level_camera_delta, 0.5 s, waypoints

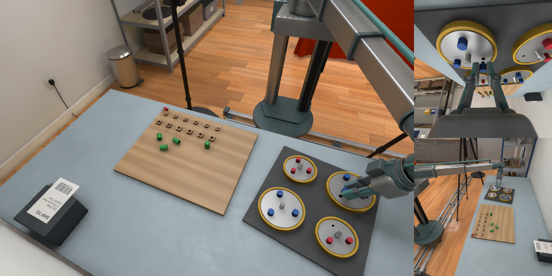R 333 572 298, -35 91 23, -56 0 -83, 14. Base. Camera 633, -5 75 66, 100 7 0

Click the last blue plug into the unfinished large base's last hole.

R498509501500500500486 B500500500
